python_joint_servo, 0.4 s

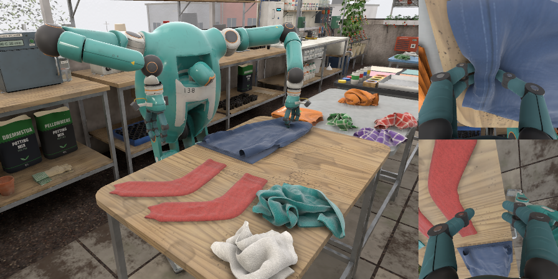R joints 82 87 -82 137 84 -73 -114, 322 -270 924, 6 -1 -100, -100 -6 -6, 49, tips 0 -34 146, 12 33 147, -12 33 147. L joints 45 97 -67 121 -100 57 -33, 305 408 815, 1 -2 -100, 28 -96 2, 25, tips 0 19 141, 12 -23 144, -12 -23 144. Torso joints 482. Base. Camera 1221 -637 1317, -77 50 -39, 54 84 -1
right.servo_j([1.433, 1.521, -1.423, 2.396, 1.469, -1.274, -1.988])
right.gripper.move(0.049)
right.move_thumb(0.000, -0.034, 0.146)
right.move_index(0.012, 0.033, 0.147)
right.move_middle(-0.012, 0.033, 0.147)
left.servo_j([0.782, 1.686, -1.176, 2.120, -1.740, 0.989, -0.580])
left.gripper.move(0.025)
left.move_thumb(0.000, 0.019, 0.141)
left.move_index(0.012, -0.023, 0.144)
left.move_middle(-0.012, -0.023, 0.144)
torso.move(0.482)
base.move(0.000, 0.000, 0.000)

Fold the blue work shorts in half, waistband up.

right.servo_j([1.434, 1.520, -1.422, 2.395, 1.470, -1.275, -1.988])
right.gripper.move(0.050)
right.move_index(0.012, 0.032, 0.147)
left.servo_j([0.787, 1.673, -1.175, 2.121, -1.751, 1.002, -0.563])
left.gripper.move(0.053)
left.move_thumb(0.000, 0.038, 0.147)
left.move_index(0.012, -0.035, 0.147)
left.move_middle(-0.012, -0.035, 0.147)
